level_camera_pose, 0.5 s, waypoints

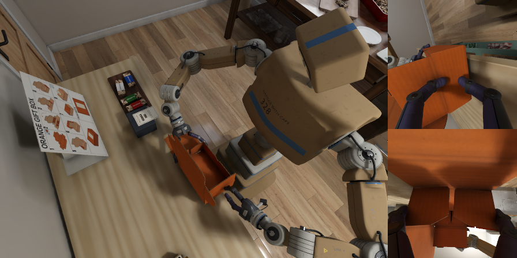R 42 876 334, 45 53 -71, 84 0 54, 126, tips 0 -85 139, 0 82 141. L 188 832 143, -52 56 64, 18 81 -56, 20, tips 0 19 146, 0 -18 147. Base. Camera 1781, 5 88 47, 100 -6 0
R510719333545553429584500554126t500500500i500500500 L547708286448556564518581444020t500500500i500500500 B500500500

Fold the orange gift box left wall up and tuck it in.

R511719333545553429584500554126t500511505i500483506 L545710290458582540537555425032t500499500i500487503
